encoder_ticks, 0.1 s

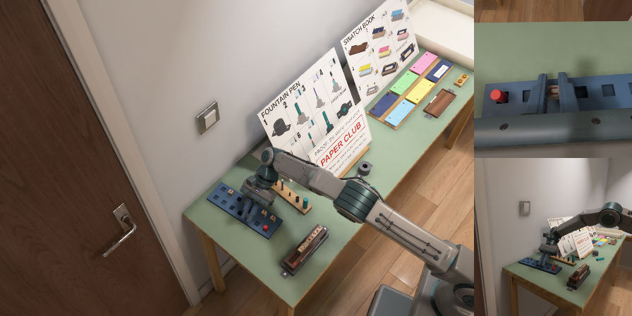R joints -1 66 -27 59 73 81 58, 745 23 35, 12 72 -69, 99 -16 0, 13. Torso joints 455. Base. Camera 350 627 1389, 33 -48 -81, -88 -47 -7
2042,2796,1746,2718,2874,2969,2705,13,455,0,0,2048

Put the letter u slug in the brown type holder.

2042,2781,1744,2718,2868,2977,2717,0,455,0,0,2048
